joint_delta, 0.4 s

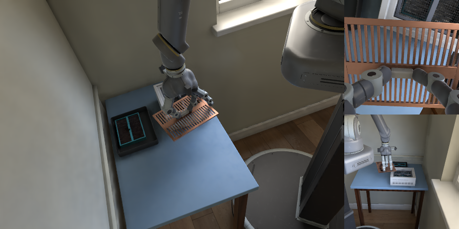R joints -47 49 -30 124 59 29 79, 457 136 154, 0 0 -100, -56 -83 0, 29, tips 0 -27 175, 30 95 176, 0 26 177, -30 98 175. Torso joints 949. Base. Camera 151 670 806, 38 -57 -73, -90 -39 -17

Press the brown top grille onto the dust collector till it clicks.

R615494542467412484271485t500526489i500500500m500462482r500500500 B500500500
